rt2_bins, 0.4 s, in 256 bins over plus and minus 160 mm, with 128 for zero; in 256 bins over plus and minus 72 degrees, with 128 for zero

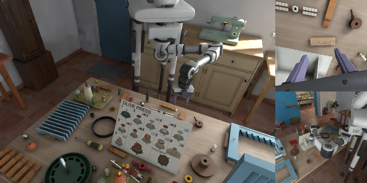R 635 42 217, 12 -3 -99, 13 99 -1, 62. Base. Camera 1385 -336 972, -76 11 -64, 13 99 2

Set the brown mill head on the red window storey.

0 139 210 102 128 135 147 112 128 128 128
